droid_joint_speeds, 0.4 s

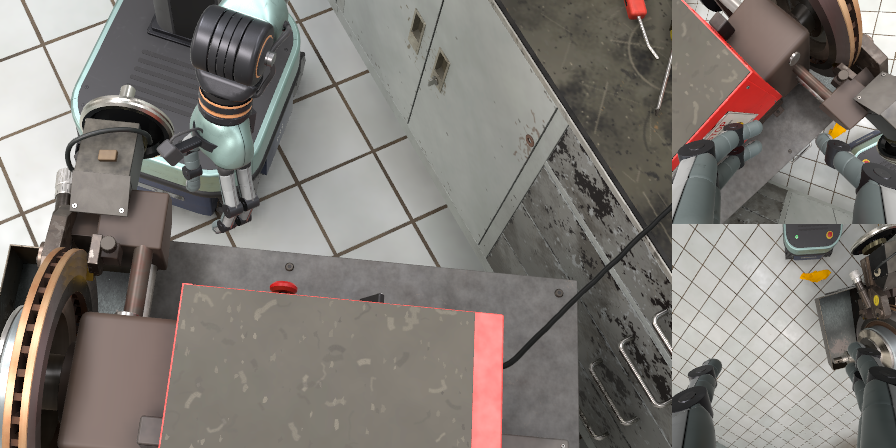R joints 57 0 58 0 -116 -90, 657 -237 740, 0 0 -100, 0 100 0, 126, tips 0 -75 146, 12 74 147, -12 74 147. L joints 11 14 100 14 -88 57, 560 310 581, 39 0 -92, -54 -81 -23, 55, tips 0 42 146, 12 -30 147, -12 -30 147. Torso joints 886. Camera 973 527 1675, -37 -6 -93, -31 95 7

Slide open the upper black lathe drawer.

[0.00, 0.00, -0.01, 0.00, 0.01, 0.00, 0.00, 0.000, 0.000, 0.000, 0.000, 0.000, 0.000, 0.000, 0.000, 0.000, -0.62, 0.43, -0.04, 0.54, 1.01, -0.59, 0.70, 0.000, -0.012, -0.002, 0.000, 0.005, -0.002, 0.000, 0.005, -0.002, 0.000]
